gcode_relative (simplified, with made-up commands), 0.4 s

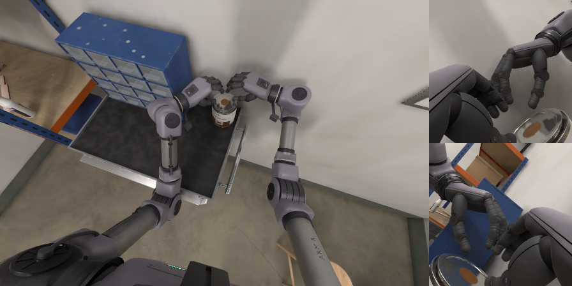R 610 36 1122, 13 69 -71, 14 69 71, 30, tips 15 25 124, 22 69 126, 5 69 125, -13 70 122, -33 70 110. L 588 94 1120, 55 -45 -71, -55 45 -71, 30, tips 15 -24 124, 22 -69 125, 5 -70 125, -13 -70 122, -33 -71 110. Base. Camera 214 13 1599, 35 9 -93, 24 -97 0

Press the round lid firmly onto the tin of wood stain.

T1 G91 G1 X-0.1 Y0.0 Z-13.1 A0.0 B0.0 C0.0 S29.4
T2 G91 G1 X0.0 Y0.0 Z-13.1
